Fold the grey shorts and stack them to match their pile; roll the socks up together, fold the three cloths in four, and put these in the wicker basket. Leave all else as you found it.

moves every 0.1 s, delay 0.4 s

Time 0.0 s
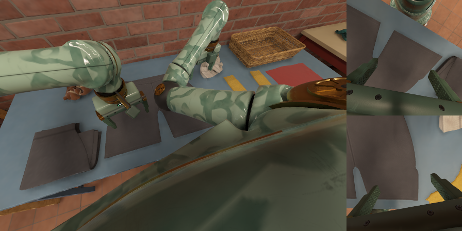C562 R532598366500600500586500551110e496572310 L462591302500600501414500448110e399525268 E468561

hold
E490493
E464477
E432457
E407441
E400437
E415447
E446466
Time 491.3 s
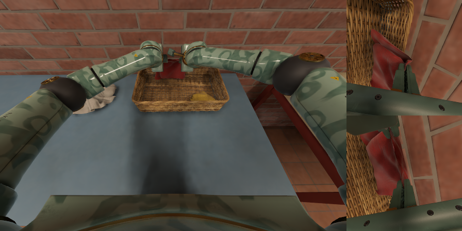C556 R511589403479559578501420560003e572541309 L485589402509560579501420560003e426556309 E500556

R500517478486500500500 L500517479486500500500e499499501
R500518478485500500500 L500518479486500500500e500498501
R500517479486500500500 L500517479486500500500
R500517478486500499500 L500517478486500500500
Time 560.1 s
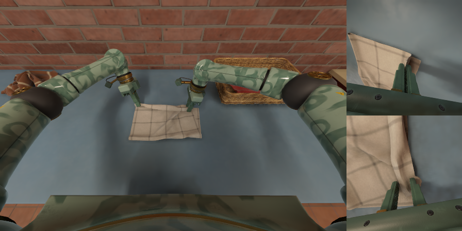C556 R520621348482598493497507600020e583551305 L455617350526590465508534594003e410559304 E500556

R500500503
R500500503
R500500503
R500500502
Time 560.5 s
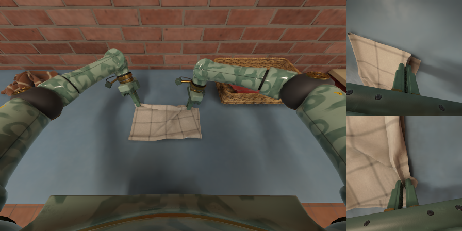C556 R520621349482598493497507600003e582551305 L455617350526590465508534594003e410559304 E500556

R500500501
hold
hold
R500490497499501501500 L500492497502500501500
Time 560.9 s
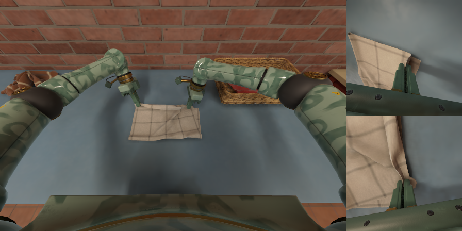C556 R520621350482598493497507600003e581552306 L455617350526590465508534594003e410559304 E500556

R501479494498502501500 L500484493505499501500
R501474491498502502500 L500480490507499500500
R501476490498502502500e511484499 L501480488507499500500
R502478488499502502500 L501480487506499500500
R502477486500502501500 L500480486504500500500
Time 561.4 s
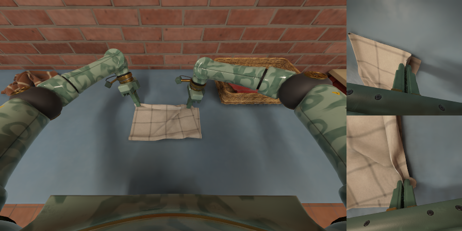C556 R520620350482598492498508600003e582551305 L455616349525591466507533594003e409558303 E500556

R501477482500501501500 L500479484504500500500
R501478480501501501500 L500479482504500500500
R502479478501501501500 L500479480504500500500
R502480477501501501500 L500480480504500500500
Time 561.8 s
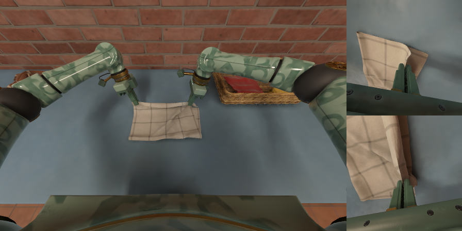C556 R520609346479597491501510600003e587544305 L456607345525594477506522597003e398555299 E500556

R501482477500501501500 L500483480504501500500
R500484477500501501500 L500486480504501500500
R500487477501501501500 L500488480503500500500
R501488477502501501500 L500489479503500500500
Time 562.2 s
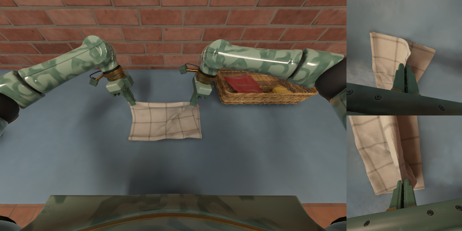C556 R521600338477597493503508600003e594539302 L456598337526595483506516599003e391551295 E500556

R501489477 L500490479503501500500
R500489477501501500500 L500491480502501500500
R500490476501501500500 L500492480502500500500
R500491476502501500500 L500492479502500500500
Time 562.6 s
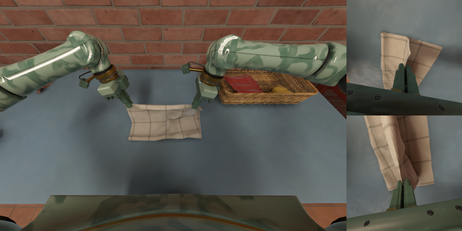C556 R521592326475597496505506600003e601533298 L456591328525596490506509599003e383547289 E500556

R500492475 L500493479503501500500
R500493474501501501500 L500495479503501500500
R500495475502501501500 L499496478502501500500
R500496476 L500497479502501500500
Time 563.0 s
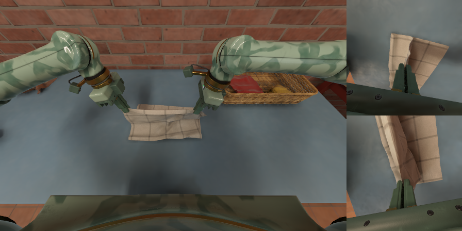C556 R521588318475597498506504600003e603531296 L455588320525596493507506600003e380546286 E500556

R500498484 L500499487
R500499494500500500500
R501500500 L500500500
hold
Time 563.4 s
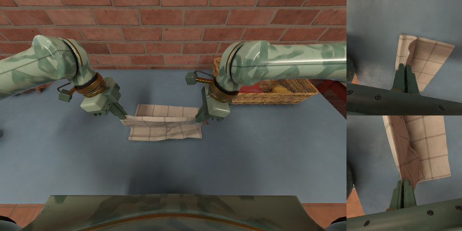C556 R521586307474597501507500600003e606528294 L455586311525597497508501600003e376544282 E500556

hold
hold
hold
hold
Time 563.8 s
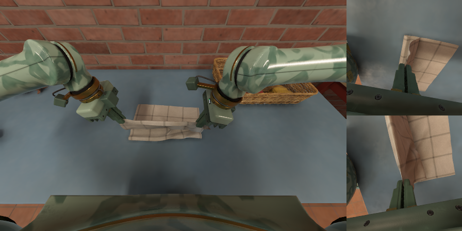C556 R521585303474597502508500600003e607527294 L455586307526597498508500600003e375544281 E500556

hold
hold
hold
hold
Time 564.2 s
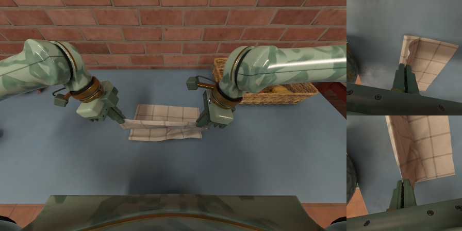C556 R521585303474597502508500600003e607527294 L455586308526597498508500600003e375544281 E500556

hold
R499483498499500500500 L500488497499500500500
R499466496497500500500 L499477495498500500500
R499463495497500500500 L499475494497500500500
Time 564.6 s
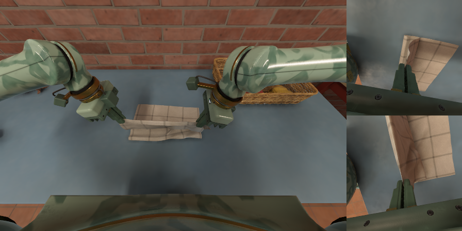C556 R521585303474597502508500600003e607527294 L455586308526597498508500600003e375544281 E500556

R499468494496500500500 L500478493496500500500
R499474493496500500500 L500481493496500500500
R499480493496500499500 L499485493497500500500
R499486492496500500500 L499490492497500500500
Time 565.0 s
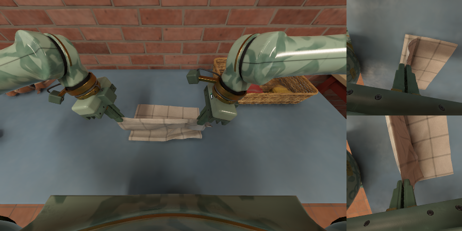C556 R520578302474596500508502600003e606523293 L455581307526597496508502600003e375541281 E500556

R499491491497500500500 L499494492496500500500
R500498490497500500500 L500498491496500500500
R500504488497500500500 L500501489497500500500
R500510486497500500500 L499504487497500500500
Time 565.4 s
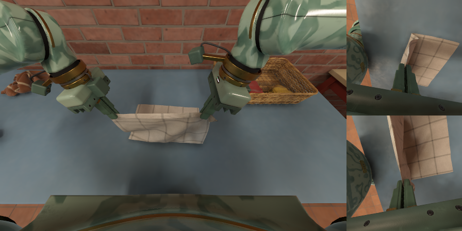C556 R520567300474596495508508599003e606515292 L455573304526596491508507599003e375536282 E500556

R500513485497500500500 L499506487497500500500
R500515486496500500500 L499507489497500500500
R500515489497500500500 L499508491497500500500
R500515493498500500500 L500509494
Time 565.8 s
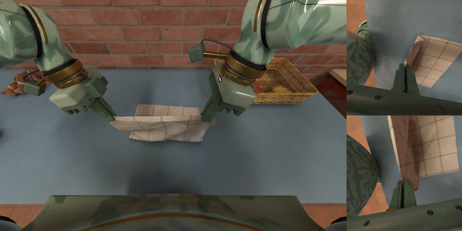C556 R520565295474596490508512599003e606515291 L454572300526596486508512599003e375535281 E500556

R500515495 L500510496499500500500
R500516496 L500512497
R500517497 L500514497
R500517498 L500515499
